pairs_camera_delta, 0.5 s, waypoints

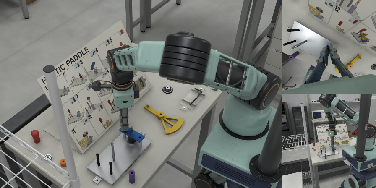R -57 101 1235, 0 72 69, -16 -68 71, 8. Base. Camera 1008, 0 -72 -69

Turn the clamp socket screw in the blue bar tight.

position x=+0 y=-1 z=+1 rotation rx=+0.4 ry=+14.3 rz=+13.6 grip=-8 | base forward=+0 left=+0 turn_left=+0.0
